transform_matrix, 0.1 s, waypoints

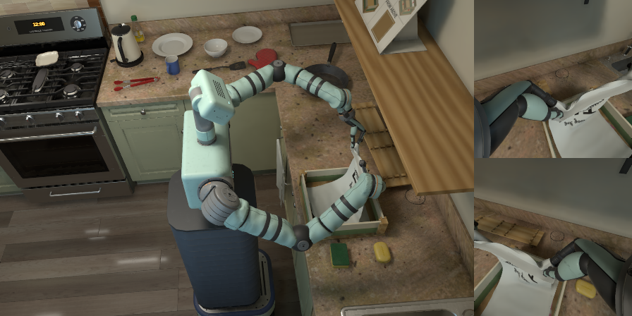R 569 -98 1194, -23 59 -77, 96 -1 -29, 0, tips 13 35 105, 18 42 105, 4 39 105. L 568 104 1194, -24 -58 -78, -96 0 29, 0, tips 14 -35 105, 19 -43 106, 5 -40 105. Base. Camera 116 -968 2421, -2 65 -76, 100 -5 -7
right matrix: 0.178 0.956 -0.232 0.569 0.809 -0.008 0.588 -0.098 0.560 -0.293 -0.775 1.194; gripper: 0.000; thumb: 0.013 0.035 0.105; index: 0.018 0.042 0.105; middle: 0.004 0.039 0.105
left matrix: 0.171 -0.956 -0.237 0.568 -0.813 -0.002 -0.582 0.104 0.556 0.292 -0.778 1.194; gripper: 0.000; thumb: 0.014 -0.035 0.105; index: 0.019 -0.043 0.106; middle: 0.005 -0.040 0.105
base: 0.000 0.000 0.000

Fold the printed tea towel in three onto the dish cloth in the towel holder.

right matrix: 0.176 0.955 -0.238 0.537 0.810 -0.003 0.587 -0.104 0.560 -0.296 -0.774 1.225; thumb: 0.016 0.061 0.092; index: 0.016 0.023 0.096; middle: 0.004 0.030 0.100
left matrix: 0.163 -0.954 -0.250 0.536 -0.824 0.008 -0.566 0.097 0.542 0.298 -0.785 1.225; thumb: 0.016 -0.062 0.093; index: 0.015 -0.025 0.097; middle: 0.004 -0.032 0.101
